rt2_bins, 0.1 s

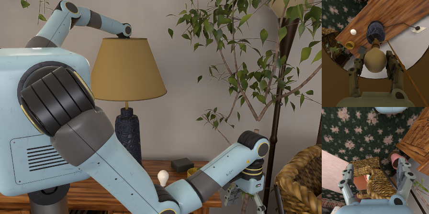R 516 -241 280, 0 0 -100, 0 100 0, 104. L 472 609 582, 4 1 -100, -36 93 -1, 55. Camera -44 -745 812, 46 85 -27, 88 -47 1

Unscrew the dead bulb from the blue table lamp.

0 128 128 128 128 128 128 0 128 128 128 128 128 128 127
